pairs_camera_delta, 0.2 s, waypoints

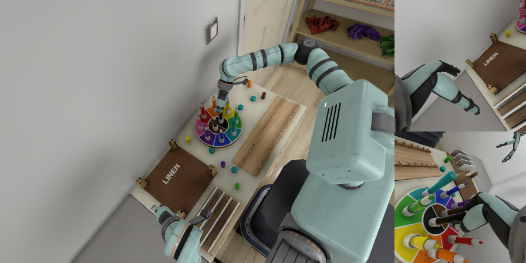R 106 -97 971, -2 41 91, -36 85 -39, 8, tips 12 24 104, 13 49 105, 5 39 51. L -77 262 646, 12 47 87, 80 48 -37, 81, tips 13 10 103, 18 -89 104, 3 -90 105. Base. Camera 1684, -12 -47 -87

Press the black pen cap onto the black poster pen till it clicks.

R: position x=-1 y=-3 z=-1 rotation rx=+0.0 ry=+0.2 rz=-0.2 grip=-8 thumb thumb_x=+0 thumb_y=+1 thumb_z=-1 index index_x=+0 index_y=-1 index_z=+0 middle middle_x=+0 middle_y=+0 middle_z=+1 | L: position x=-1 y=-2 z=+1 rotation rx=-0.1 ry=+0.0 rz=+0.0 | base forward=+0 left=+0 turn_left=+0.0
